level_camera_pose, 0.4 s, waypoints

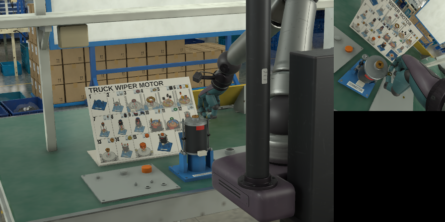R 124 485 1816, 1 100 1, -45 0 89, 5, tips 18 32 107, 18 62 108, 7 43 73, -10 40 64, -21 39 57. Base. Camera 662, -1 24 97, 100 3 0
R531621704501600501455500589005t500500500i500500500m500500500r500500500l500500500 B500500500

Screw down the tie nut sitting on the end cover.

R531620705498600501409498541006t500500499m500500501r500500502l500500502
